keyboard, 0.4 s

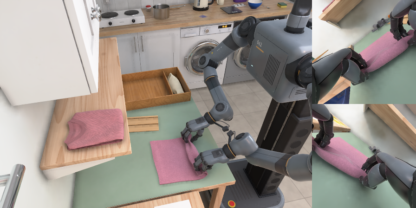R 132 853 729, -29 95 -8, -94 -30 -15, 12, tips 18 35 121, 25 65 123, 6 64 123, -13 40 59. L 168 854 571, -29 96 -1, 94 29 16, 14, tips 18 -35 121, 25 -66 124, 6 -66 123, -13 -40 59. Base. Camera 1699, -3 64 77, 100 5 0

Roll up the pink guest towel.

R> d1 s1 j2 x12 thumb 0 2 0 index 0 -1 0 middle 0 -2 1 ring 0 1 -2 L> d1 r1 w1 j3 x14 thumb 0 -3 -1 index 0 4 0 middle 0 3 -1 ring 0 -1 -1
